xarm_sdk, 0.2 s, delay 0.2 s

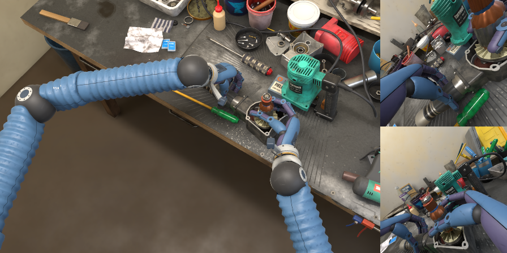R 880 -83 106, 31 92 -24, 95 -32 1, 37, tips 14 11 146, 29 60 142, 6 64 142, -11 68 137. L 898 53 36, -2 -5 -100, -99 13 1, 46, tips 14 -10 145, 24 -71 142, 6 -71 142, -11 -70 137. Camera 355 -340 1109, 32 35 -88, 58 -81 -11
right.set_servo_cartesian([880.3, -82.7, 106.0, 178.3, -76.3, 73.1])
right.set_gripper_position(267)
right.move_thumb(13.6, 10.7, 145.7)
right.move_index(28.7, 60.0, 142.3)
right.move_middle(5.8, 64.4, 142.5)
right.move_ring(-11.0, 68.2, 137.5)
left.set_servo_cartesian([898.1, 52.6, 36.3, 179.5, -3.1, -97.7])
left.set_gripper_position(337)
left.move_thumb(14.4, -9.7, 144.9)
left.move_index(23.5, -70.6, 142.0)
left.move_middle(6.3, -71.1, 141.9)
left.move_ring(-10.9, -70.2, 137.5)

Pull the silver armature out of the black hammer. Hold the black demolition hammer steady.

right.set_servo_cartesian([881.7, -83.0, 124.3, 178.1, -76.6, 73.6])
right.set_gripper_position(121)
right.move_thumb(18.8, 59.7, 141.7)
right.move_index(18.5, 30.5, 127.1)
right.move_middle(5.3, 45.6, 134.2)
right.move_ring(-10.6, 58.9, 134.4)
left.set_servo_cartesian([899.0, 52.7, 31.3, 180.0, -3.1, -97.8])
left.set_gripper_position(228)
left.move_thumb(17.9, -63.4, 139.7)
left.move_index(20.3, -41.1, 130.8)
left.move_middle(5.9, -54.3, 135.8)
left.move_ring(-10.3, -61.5, 135.0)
